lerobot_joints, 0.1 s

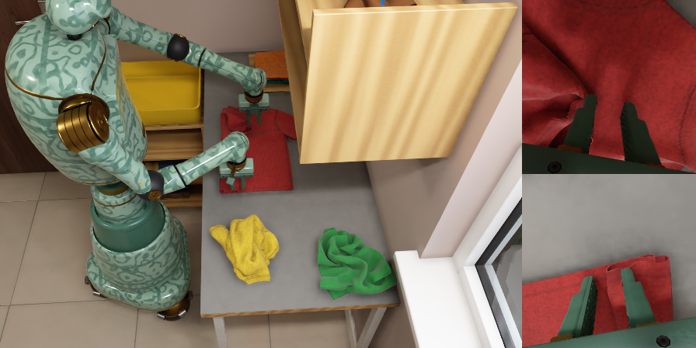R joints 19 -3 -18 84 139 125 72, 428 -127 829, 0 0 -100, -99 13 0, 26. L joints 54 13 -60 50 77 -93 -39, 539 170 831, -1 1 -100, 99 -13 -1, 26. Torso joints 426. Base. Camera 319 -1159 2193, 11 61 -78, 98 -18 0
{"right_j1.pos": 19.5, "right_j2.pos": -2.7, "right_j3.pos": -18.1, "right_j4.pos": 84.2, "right_j5.pos": 138.7, "right_j6.pos": 125.0, "right_j7.pos": 72.2, "right_grip.pos": 24, "left_j1.pos": 53.7, "left_j2.pos": 13.5, "left_j3.pos": -60.5, "left_j4.pos": 49.7, "left_j5.pos": 77.1, "left_j6.pos": -93.4, "left_j7.pos": -39.3, "left_grip.pos": 24, "t1.pos": 426.1, "forward.pos": 0.0, "left.pos": 0.0, "turn_left.pos": 0.0}

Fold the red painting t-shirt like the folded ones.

{"right_j1.pos": 20.7, "right_j2.pos": -2.8, "right_j3.pos": -17.9, "right_j4.pos": 82.6, "right_j5.pos": 139.4, "right_j6.pos": 124.4, "right_j7.pos": 72.4, "right_grip.pos": 24, "left_j1.pos": 54.9, "left_j2.pos": 11.8, "left_j3.pos": -60.3, "left_j4.pos": 45.9, "left_j5.pos": 76.8, "left_j6.pos": -92.3, "left_j7.pos": -41.3, "left_grip.pos": 24, "t1.pos": 426.3, "forward.pos": 0.0, "left.pos": 0.0, "turn_left.pos": 0.0}
